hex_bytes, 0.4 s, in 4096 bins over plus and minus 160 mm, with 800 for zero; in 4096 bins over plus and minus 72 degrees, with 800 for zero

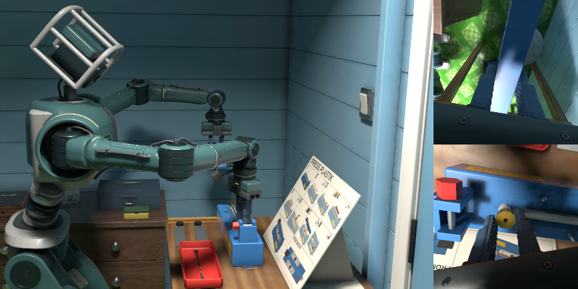R 86 565 1614, 0 100 0, -49 0 87, 23. L 5 505 2187, 0 100 -1, 99 0 12, 25. Base. Camera 1477, 0 21 98, 100 -2 0

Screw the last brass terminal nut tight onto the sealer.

80C7E8813800800800FFC800800800800800800FFA800800800
